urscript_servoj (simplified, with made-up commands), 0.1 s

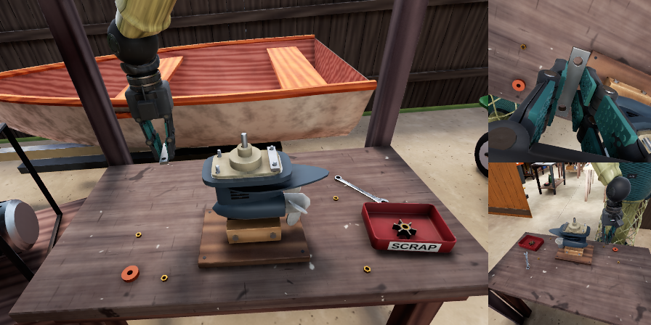R joints 121 16 41 103 -61 -49 44, 722 -22 241, 1 0 -100, 32 -95 0, 17. Torso joints 703. Base. Camera 236 -330 553, 80 20 -56, 20 -98 -7
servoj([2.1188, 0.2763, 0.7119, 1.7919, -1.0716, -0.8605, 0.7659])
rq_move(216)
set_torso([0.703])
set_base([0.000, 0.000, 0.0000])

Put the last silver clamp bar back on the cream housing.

servoj([2.1902, 0.3577, 0.6949, 1.8569, -1.0630, -0.8877, 0.7707])
rq_move(254)
set_base([0.000, 0.000, 0.0002])
